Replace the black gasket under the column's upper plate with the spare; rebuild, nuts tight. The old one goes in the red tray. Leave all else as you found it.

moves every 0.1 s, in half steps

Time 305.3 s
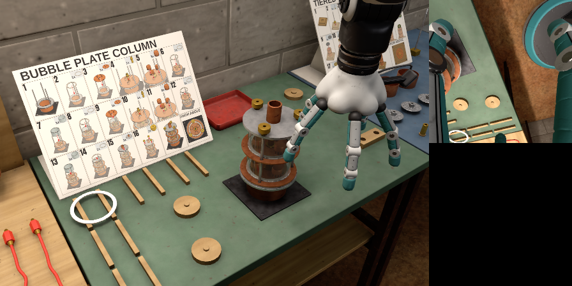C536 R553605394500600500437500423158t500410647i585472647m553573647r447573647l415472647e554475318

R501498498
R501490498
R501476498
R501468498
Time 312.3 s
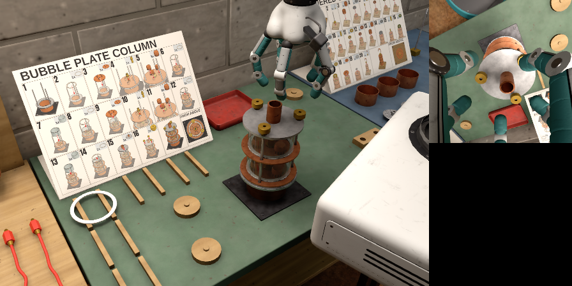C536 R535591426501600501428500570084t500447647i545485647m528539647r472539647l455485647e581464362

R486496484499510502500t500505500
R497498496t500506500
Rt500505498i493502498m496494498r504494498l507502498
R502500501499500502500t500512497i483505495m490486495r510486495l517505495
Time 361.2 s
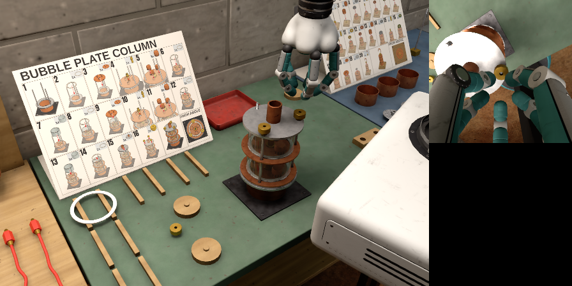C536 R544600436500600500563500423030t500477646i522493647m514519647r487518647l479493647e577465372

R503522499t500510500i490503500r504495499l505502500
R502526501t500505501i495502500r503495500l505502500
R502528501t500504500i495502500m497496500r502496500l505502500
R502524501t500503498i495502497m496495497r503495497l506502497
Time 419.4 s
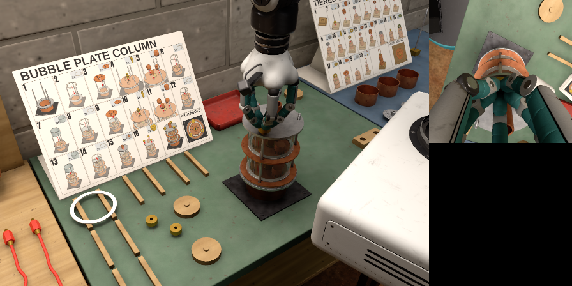C536 R524610423500600501480499598009t500487647i512495647m507510646r492509646l488495646e567467378

R502510501498392499500r500504501
R504510502498392499500
R504510502498394499500
R502510501500394500500m501502502
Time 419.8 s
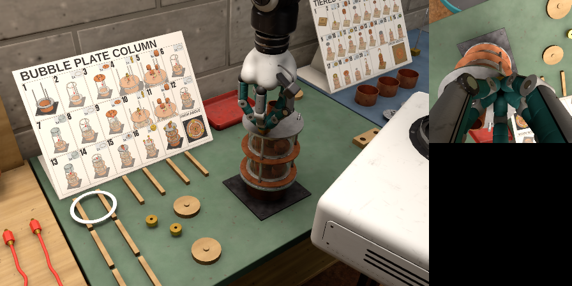C536 R524610423500600501416500555010t500487647i513495647m507510646r493510646l489495646e567467378

R502510501500392500500r500503502l497503502
R502510501498392499500
R502510501498392499500l497504502
R502510501500392500500
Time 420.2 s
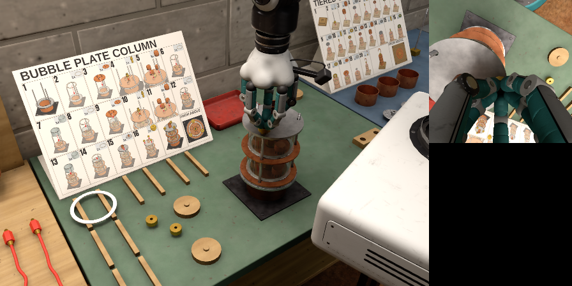C536 R524610423500600500401500488010t500487647i513495647m508510647r493511647l489495647e567467378

R502510501501394498500l496504501
R502510501501394498500m500503501r499502501
R502510501500392500500
R502510501500392500500i499501499l496502501
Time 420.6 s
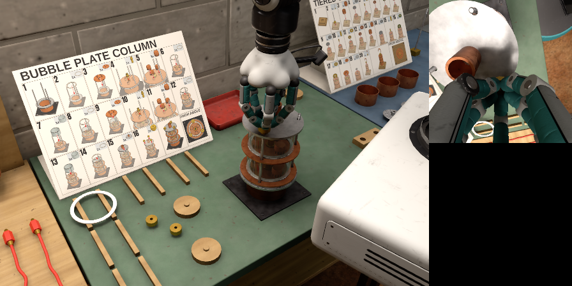C536 R524610423499600500447500415010t500487647i513495647m508510647r493511647l488497647e567467378

R502510501501394498500r499502501
R502510501501394498500l496501501
R502510501500392500500r499502501
R502510501500400500500
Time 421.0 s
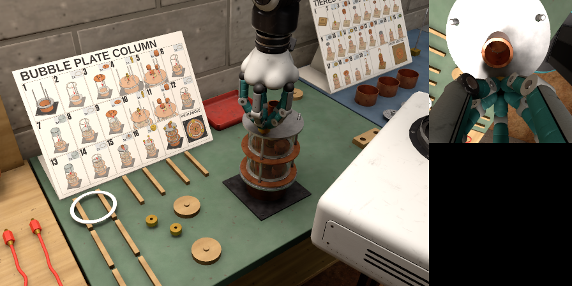C536 R524610423500600500523500403010t500487647i513496647m507510646r493511646l487498646e567467378

R502510501500436500500i498501499l497500502
hold
R500510500500494500500r499501502l497499502
Rm501502502
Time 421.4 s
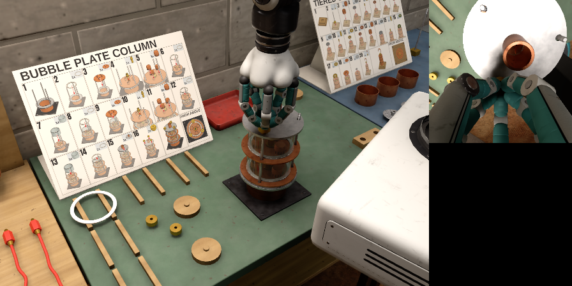C536 R524610423500600500548500412010t500487647i513496647m507511647r493511647l488498647e567467378

R502508501
R502502501m501502501l497498501
R502496501501506498500i497501498r498501501l497498501
R502494501501542498500i499500499l500499500
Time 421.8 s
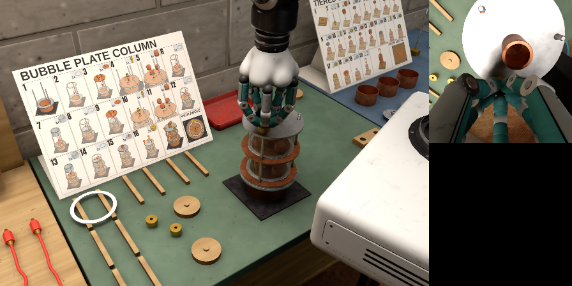C536 R524610423501600500543500410012t500487647i512497646m508512648r492511648l485496648e567467377

R500496500502582501500i500499500m500499499r499500499l502500499
R503498499502602501500i501499501r501499499
R503498499500604500500l502500499
R502498501499604502500
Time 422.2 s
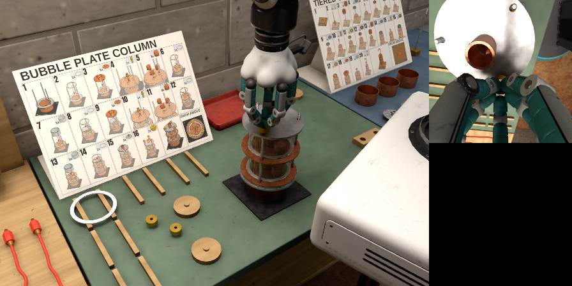C536 R524609423500600500480501402011t500487647i512496647m508511647r492511647l487496647e567467377

R502500501499604502500
R503500499500604500500
R503500499500606500500
R502498501500606500500
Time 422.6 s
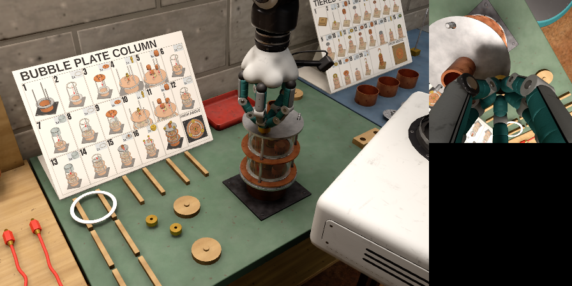C536 R524609423500600500411500455011t500487647i513496647m508511647r492511647l487496647e567467377

R502498501500604500500
R502500501500604500500
R503500499500604500500
R502500501500604500500
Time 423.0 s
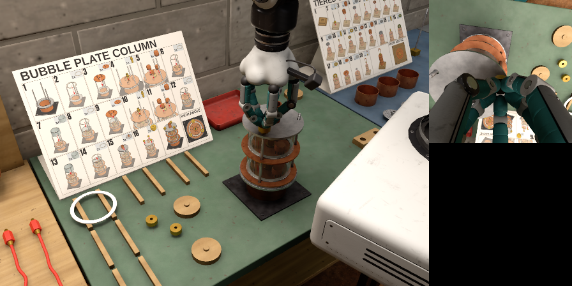C536 R524609423500600500405500531011t500487647i513496647m508511647r492511647l487496647e567467377

R502498501500604500500
R503498499500606500500
R503500499502606501500
R503500499502604501500
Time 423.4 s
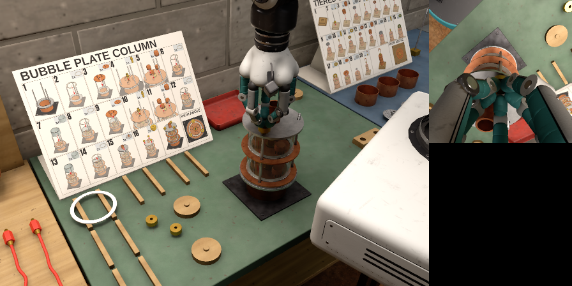C536 R524609423500600501456499590011t500487647i513496647m508511647r492511647l487496647e567467377

R502498501499604502500
R502498501499604502500
R502500501500604500500
R503500499500604500500
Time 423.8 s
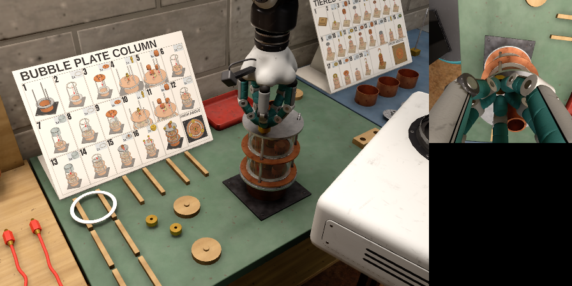C536 R524609423500600500523500597011t500487647i513496647m508511647r492511647l487496647e567467377

R503500499500604500500
R503498499500604500500
R502498501502606501500
R502498501502606501500
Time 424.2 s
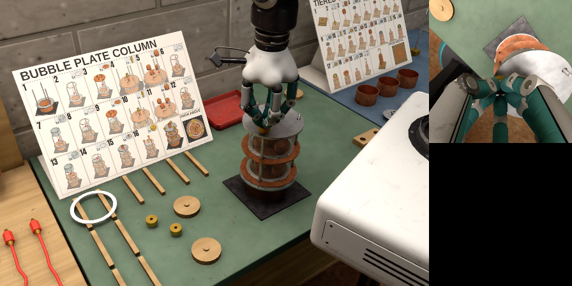C536 R524609423500600501591500542011t500487647i513496647m508511647r492511647l487496647e567467377

R503500499500604500500
R503500499500604500500
R502500501500604500500
R502498501502604501500
